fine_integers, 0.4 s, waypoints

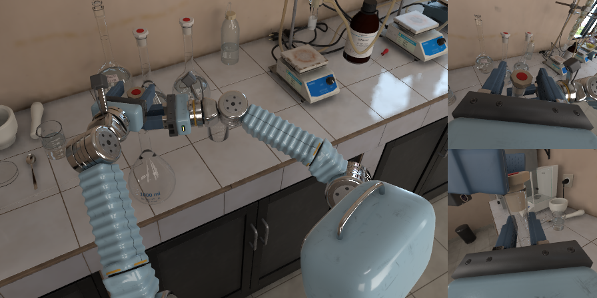R 574 156 273, 40 91 -6, 92 -40 0, 26. L 569 148 355, 78 -61 -17, -62 -79 0, 59. Camera -173 334 939, 61 -33 -72, -48 -88 0
57374,15607,27343,-15551,-10167,-14704,2637,56916,14791,35499,20128,-6920,16900,5936

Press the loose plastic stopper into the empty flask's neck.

57361,15645,27381,-15535,-10225,-14679,6036,56030,15482,35790,20127,-6907,16919,6004
